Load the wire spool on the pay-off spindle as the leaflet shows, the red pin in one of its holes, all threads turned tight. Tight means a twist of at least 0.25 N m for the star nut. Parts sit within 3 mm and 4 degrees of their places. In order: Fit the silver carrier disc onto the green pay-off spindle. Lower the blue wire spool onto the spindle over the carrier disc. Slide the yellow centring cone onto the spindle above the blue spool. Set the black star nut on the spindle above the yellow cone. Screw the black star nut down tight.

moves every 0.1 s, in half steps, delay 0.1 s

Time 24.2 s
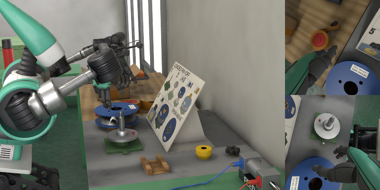C516 R462620662515582556480558421056t575559604i526628610m505630620r486570617l475549592e468570575 L473619702486582445479443421000t564404580i523420605m505416611r487422606l469432591e397597726

Rt485543471r496573483l483572494
Rt485517490i500505495m500505495r500526486l494535487
Rt493504499i499494505m500497503r500504497l500510492
Rt499500501i498471514m500479513r501490506l501500500
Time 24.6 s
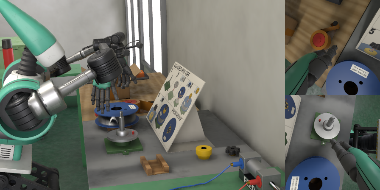C516 R462620662515582556480558421029t560601576i526640600m504650606r483639604l459617591e468570575 L473619702486582445479443421000t564404580i523420605m505416611r487422606l469432591e397597726

Rt503497502i497452510m500454514r502468511l504486507
Rt501497503i498455500m500445503r503450505l507465508
Rt501498502i499470492m500459493r503455495l507460499
Rt504497501r501475493l505472495
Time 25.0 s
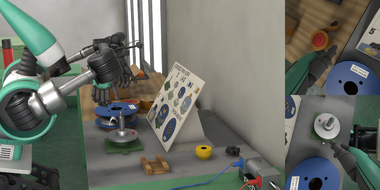C516 R462620662515582556480558421000t561599579i523586607m504590615r486588611l466583598e468570575 L473619702486582445479443421000t564404580i523420605m505416611r487422606l469432591e397597726

Rt504497501m500494496l502488496
Rr500497498l501494497
L500500500
R498508500 L500508500
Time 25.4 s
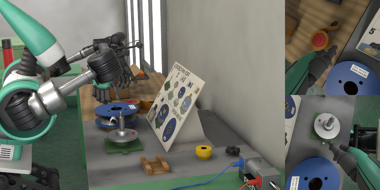C516 R462620662515582556480558421000t564596580i523581605m504584611r486579606l468570592e468570575 L473619702486582445479443421000t564404580i523420605m505416611r487422606l469432591e397597726

R498520500 L500520502
R498540502 L500540502
R497554503498502500500 L501556504
R495564503 L503564503
